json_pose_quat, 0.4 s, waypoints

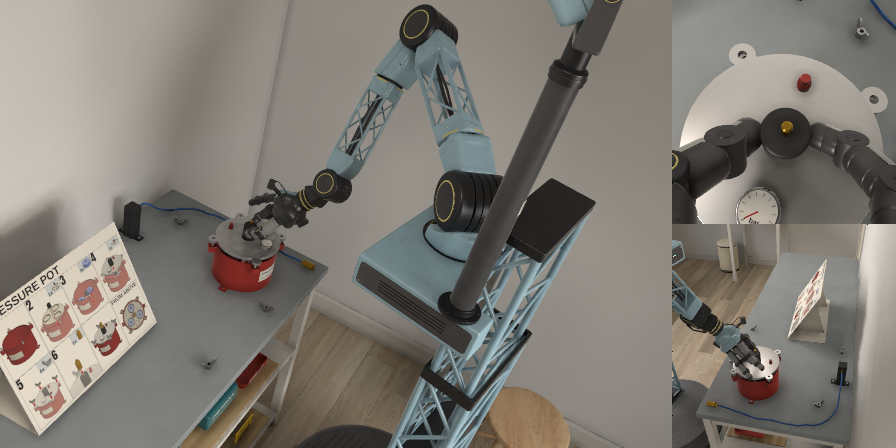R 616 22 174, 59 33 -74, 50 -87 1, 31, tips 0 -27 175, 30 95 177, 0 27 177, -30 102 174. Camera -314 1270 1355, 39 -72 -58, -77 -60 23
{"arm": {"position": [0.616, 0.022, 0.174], "rotation": [0.091, -0.900, -0.240, -0.352], "gripper": 0.031, "thumb": [0.000, -0.027, 0.175], "index": [0.030, 0.095, 0.177], "middle": [0.000, 0.027, 0.177], "ring": [-0.030, 0.102, 0.174]}}

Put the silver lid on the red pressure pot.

{"arm": {"position": [0.616, 0.022, 0.167], "gripper": 0.016, "thumb": [0.000, 0.001, 0.163], "middle": [0.000, -0.018, 0.154], "ring": [-0.030, 0.108, 0.170]}}
